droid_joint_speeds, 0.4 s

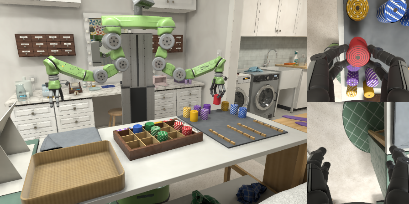R joints 74 -20 73 62 112 156 38, 178 -558 177, 0 0 -100, 100 1 0, 126, tips 18 -74 147, 18 74 147, -18 74 147, -18 -74 147. L joints 76 -20 70 62 120 147 -120, 163 592 148, 0 1 -100, 96 27 0, 37, tips 19 26 146, 18 -26 146, -18 -25 146, -18 25 146. Torso joints 767. Base. Camera 1569 -197 535, -94 19 -27, 20 98 -1

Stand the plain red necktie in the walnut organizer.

[0.00, 0.00, -0.03, 0.02, 0.01, -0.02, 0.01, 0.00, 0.000, 0.000, 0.000, 0.000, 0.000, 0.000, 0.000, 0.000, 0.000, 0.000, 0.000, 0.000, -0.57, -0.10, 0.14, 0.02, -0.13, 0.15, 0.44, 0.83, 0.000, -0.003, 0.000, 0.000, 0.006, -0.003, 0.000, 0.006, -0.002, 0.000, -0.007, -0.002, 0.006, 0.000, 0.000, 0.000]
